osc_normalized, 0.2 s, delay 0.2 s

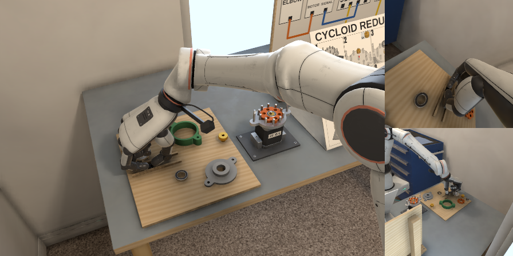R 654 153 12, 14 -3 -99, 19 98 -1, 0, tips 24 52 155, 26 80 156, 9 62 96, -14 58 85, -30 57 78. Camera 107 315 635, 65 -35 -67, -53 -85 -7

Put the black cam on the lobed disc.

[-0.034, 0.009, 0.063, 0.000, 0.000, 0.000, 1.00, 0.001, 0.014, -0.002, -0.004, -0.008, -0.001, 0.000, 0.000, -0.012, -0.005, 0.011, -0.010, -0.003, 0.007, -0.013]
